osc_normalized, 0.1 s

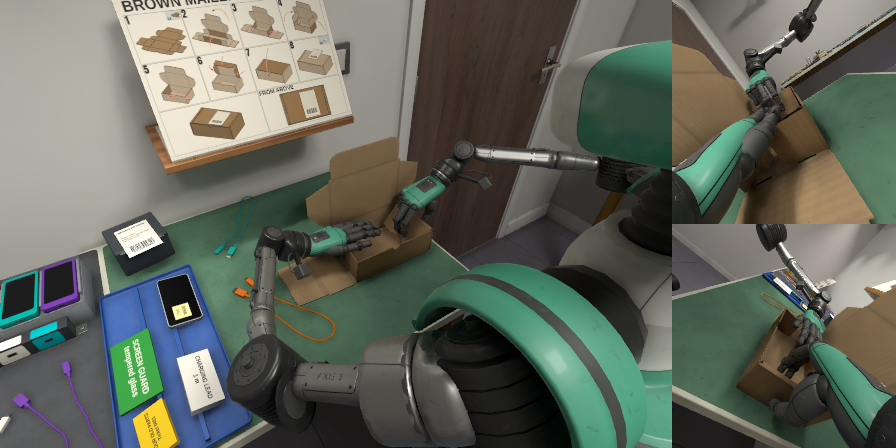R 486 -93 888, 1 21 -98, 3 98 21, 38, tips 15 21 124, 24 74 125, 6 74 125, -10 41 59, -21 40 56. L 502 80 849, -11 -47 -88, -1 88 -47, 28, tips 50 -106 74, 26 -143 97, 5 -154 102, -17 -144 97, -40 -123 85. Base. Camera -32 432 1502, 66 -39 -64, -52 -86 -2

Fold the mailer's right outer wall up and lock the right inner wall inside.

[0.000, -0.008, 0.016, -0.044, -0.001, 0.000, 0.57, 0.000, 0.000, 0.000, 0.001, -0.008, -0.005, 0.000, -0.010, -0.004, 0.000, 0.000, 0.000, 0.000, 0.000, 0.000, 0.000, 0.000, 0.000, 0.000, 0.000, 0.000, 0.39, 0.000, 0.000, 0.000, 0.000, 0.000, 0.000, 0.000, 0.000, 0.000, 0.000, 0.000, 0.000, 0.000, 0.000, 0.000, 0.000, 0.000, 0.000]
